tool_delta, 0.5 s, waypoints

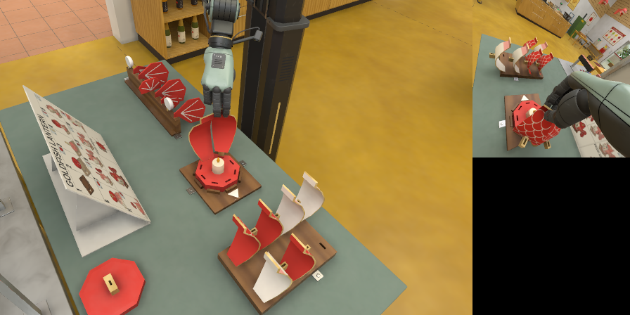R -4 587 729, 0 100 -3, -10 -3 -99, 0, tips 19 46 148, 30 65 150, 8 65 150, -13 52 67. Base. Camera 1584, 4 73 68, 100 -6 0

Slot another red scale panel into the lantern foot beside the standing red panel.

R498502502500500500499t500511496i499494498m499495498r500500500 B500500500
